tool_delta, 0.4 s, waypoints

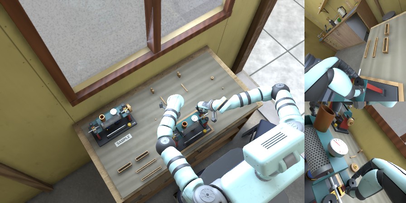R 247 1458 639, 0 100 0, -82 0 57, 11, tips 13 23 105, 13 55 105, 6 38 52. L 68 1457 519, 0 100 0, 9 0 100, 11, tips 11 -23 104, 13 -55 106, 6 -38 53. Base. Camera 1609, -2 90 44, 100 3 0

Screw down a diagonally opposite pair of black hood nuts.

R500499500501500418505t499496500i500504500m500499501 L499501500500500417505t500503500i500496500m500500500 B500500500
